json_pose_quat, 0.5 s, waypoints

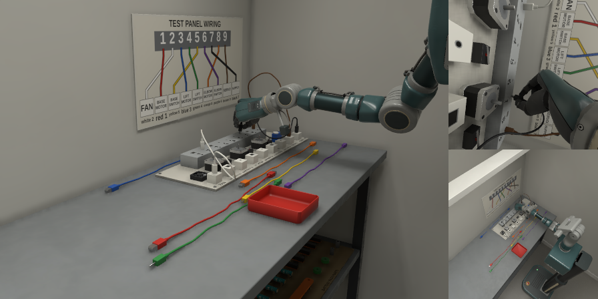R 712 -366 77, 59 -55 -59, 72 69 7, 2, tips 18 34 124, 16 57 126, 6 45 63, -10 43 56, -22 42 51. Base. Camera 13 854 399, 51 -81 -28, -85 -53 1
{"arm": {"position": [0.712, -0.366, 0.077], "rotation": [0.429, 0.362, 0.814, -0.149], "gripper": 0.002, "thumb": [0.018, 0.034, 0.124], "index": [0.016, 0.057, 0.126], "middle": [0.006, 0.045, 0.063], "ring": [-0.010, 0.043, 0.056], "little": [-0.022, 0.042, 0.051]}, "base": [0.000, 0.000, 0.000]}

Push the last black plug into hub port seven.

{"arm": {"position": [0.712, -0.367, 0.077], "rotation": [0.429, 0.358, 0.815, -0.152], "gripper": 0.000, "thumb": [0.017, 0.043, 0.122], "index": [0.017, 0.048, 0.123], "middle": [0.006, 0.044, 0.065], "ring": [-0.010, 0.042, 0.058], "little": [-0.021, 0.041, 0.053]}}
